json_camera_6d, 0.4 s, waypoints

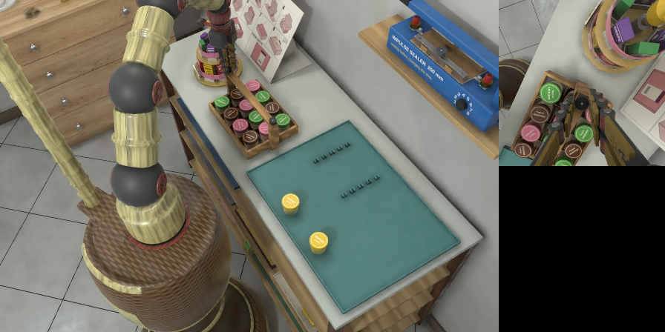R -77 -353 1740, 8 57 82, 48 -75 47, 23. Base. Camera 2199, -8 -57 -82
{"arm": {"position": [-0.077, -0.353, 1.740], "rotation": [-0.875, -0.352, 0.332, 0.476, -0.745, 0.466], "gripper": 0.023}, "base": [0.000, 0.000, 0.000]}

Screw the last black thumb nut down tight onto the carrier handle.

{"arm": {"position": [-0.076, -0.353, 1.739], "rotation": [-0.856, -0.382, 0.349, 0.511, -0.730, 0.453], "gripper": 0.000}, "base": [0.000, -0.001, 0.000]}
